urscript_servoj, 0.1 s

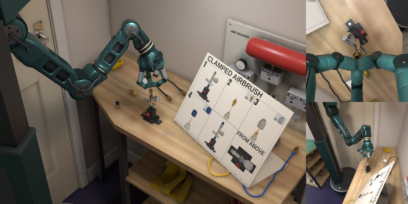R joints 47 28 106 -28 -102 -148, 353 -366 164, 0 0 -100, 6 100 0, 3, tips 0 -10 136, 8 5 136, -9 5 137. Torso joints 667. Camera -934 -701 1171, 75 19 -63, 24 -97 -1
servoj([0.8184, 0.4936, 1.8519, -0.4946, -1.7881, -2.5812])
rq_move(250)
set_thumb([0.000, -0.010, 0.136])
set_index([0.008, 0.005, 0.136])
set_middle([-0.009, 0.005, 0.137])
set_torso([0.667])

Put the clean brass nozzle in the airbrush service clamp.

servoj([0.8169, 0.4894, 1.8386, -0.4960, -1.7778, -2.5762])
rq_move(252)
set_thumb([0.000, 0.004, 0.125])
set_index([-0.010, -0.006, 0.119])
set_middle([0.010, -0.006, 0.119])
